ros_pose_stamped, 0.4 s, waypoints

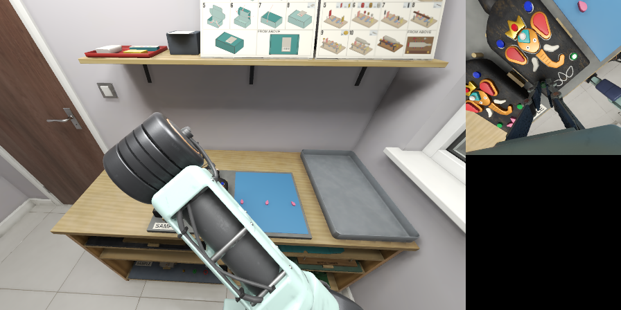R 446 309 94, -1 0 -100, -50 -87 0, 14. Base. Camera 5 139 734, 77 4 -64, 5 -100 0
pose: {position: {x: 0.4456, y: 0.3086, z: 0.0944}, orientation: {x: -0.966, y: 0.257, z: 0.003, w: 0.001}}
gripper: {position: 0.0138}
base: {forward: 0.0000, left: 0.0000, turn_left: 0.000}

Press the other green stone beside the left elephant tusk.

pose: {position: {x: 0.4458, y: 0.3087, z: 0.0927}, orientation: {x: -0.967, y: 0.257, z: 0.003, w: 0.001}}
gripper: {position: 0.0240}
